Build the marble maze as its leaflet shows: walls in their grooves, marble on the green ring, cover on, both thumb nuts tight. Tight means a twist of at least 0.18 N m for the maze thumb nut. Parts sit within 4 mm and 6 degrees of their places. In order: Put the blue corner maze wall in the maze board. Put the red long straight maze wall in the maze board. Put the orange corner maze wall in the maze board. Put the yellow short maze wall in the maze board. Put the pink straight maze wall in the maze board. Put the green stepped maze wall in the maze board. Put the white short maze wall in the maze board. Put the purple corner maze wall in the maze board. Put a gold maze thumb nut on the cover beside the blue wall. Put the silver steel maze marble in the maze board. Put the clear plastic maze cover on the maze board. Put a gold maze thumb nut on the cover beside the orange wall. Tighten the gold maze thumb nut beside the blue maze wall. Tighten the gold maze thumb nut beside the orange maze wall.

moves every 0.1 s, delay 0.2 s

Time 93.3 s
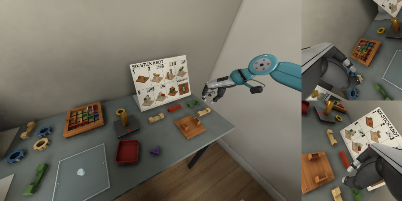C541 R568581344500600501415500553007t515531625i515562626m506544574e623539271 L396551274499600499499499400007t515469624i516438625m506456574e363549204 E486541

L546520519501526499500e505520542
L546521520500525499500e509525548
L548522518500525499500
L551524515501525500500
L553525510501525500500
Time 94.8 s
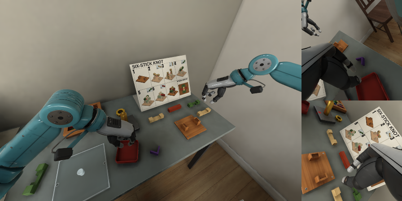C541 R568581344500600500415500553007t515531625i515562626m506544574e623539271 L476590292500600499402500480007t515469624i516438625m506456574e396577260 E486541

L548523510500523500500
L542522509500521499500
L534521508501518499500
L522520506501512499500
L511519503501505500500
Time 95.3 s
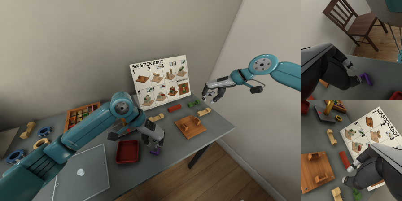C541 R568581344500600500415500553007t515531625i515562626m506544574e623539271 L500602297500600499403500522007t515469624i516438625m506456574e419579271 E486541

L504514501
hold
hold
hold
L499506499
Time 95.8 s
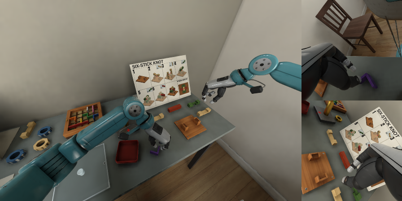C541 R568581344500600501415500553007t515531625i515562626m506544574e623539271 L504609298500600500405500530007t515469624i516438625m506456574e425580272 E486541

L499512499
L499515499
L499515500
L500513500
L500511500
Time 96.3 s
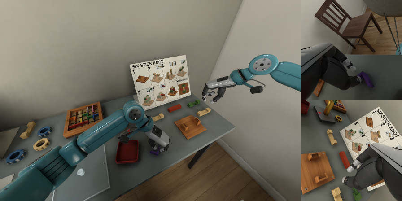C541 R568581344500600500415500553007t515531625i515562626m506544574e623539271 L504613298500600500404500529007t515469624i516438625m506456574e425582271 E486541

L500507500
hold
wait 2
Lt500496500i500505500
hold
Lt500496500i501505500
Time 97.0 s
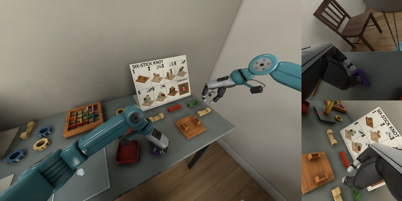C541 R568581344500600501415500553007t515531625i515562626m506544574e623539271 L504617298500600500404500529007t515469624i516438625m506456574e425584269 E486541

Lt500496500i501506500
Lt500496500
Lt500496500i501506499
Lt500498499i500504498
Lt500497499i500505498m500500497
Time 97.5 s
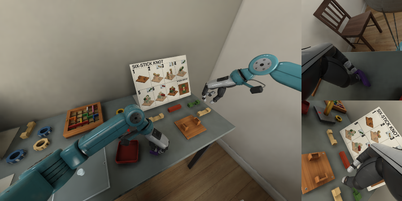C541 R568581344500600501415500553007t515531625i515562626m506544574e623539271 L504617298500600500404500529000t515464624i516445626m506456574e425584269 E486541

hold
Li501503499m500500497
L500492500m500500497
L500478500499498500500
L500464500500493500500
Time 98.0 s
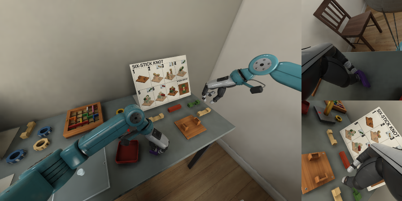C541 R568581344500600501415500553007t515531625i515562626m506544574e623539271 L504617298500600500404500529000t515464624i516446626m506456572e425584269 E486541

L500454500500486500500
L496450502500481500500
L489450505500478500500
L477460511500477499500
L462477518499477500500
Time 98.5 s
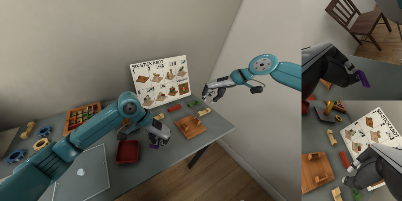C541 R568581344500600501415500553007t515531625i515562626m506544574e623539271 L503598298500600500401500512000t515464624i517446626m506456569e423578273 E486541

L453491522499477500500
L449498524500477500500
L449500524500477500500
L449500524500478500500
L449501524500478500500
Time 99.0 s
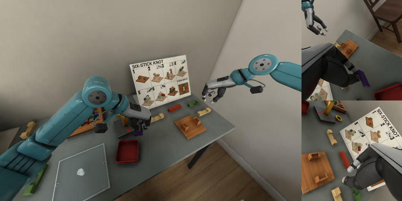C541 R568581344500600501415500553007t515531625i515562626m506544574e623539271 L487587306500600500403500474000t515464624i517446626m506456569e408574270 E486541

L449501524500477501500
L449500524500477501500t501496499i500503499m500500499
L450500523500477500500
L450500523500477500500
L450500524500477501500
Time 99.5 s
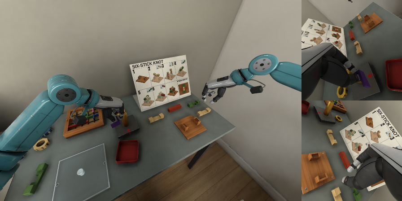C541 R568581344500600501415500553007t515531625i515562626m506544574e623539271 L457587320500600500425500434000t515463624i517446626m506456569e394573261 E486541

L449500524500478501500
L449500524500478500500
L449500524501477500500
L450500524501477501500
L450500524500477501500
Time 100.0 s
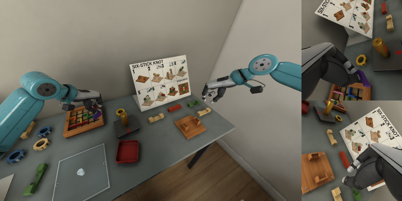C541 R568581344500600501415500553007t515531625i515562626m506544574e623539271 L430587333501600499459500409000t515463624i516446626m506456568e387570256 E486541

L449500524500477501500
L449500524501477501500
L450500524501477501500
L455508522500478501500
L462521519500478501500
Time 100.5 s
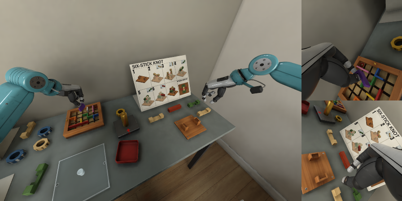C541 R568581344500600501415500553007t515531625i515562626m506544574e623539271 L403587345500600500500500400000t515463624i516446626m506456568e385566257 E486541

L474532513501479501500
L488537506501482501500
L498535502501487501500
L501528501
L501518500500498500500
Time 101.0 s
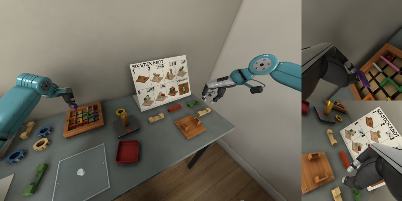C541 R568581344500600501415500553007t515531625i515562626m506544574e623539271 L386596353500600500535500406000t515463624i516446626m506456568e389567260 E486541

L501509500
hold
hold
hold
L500500501499497499500
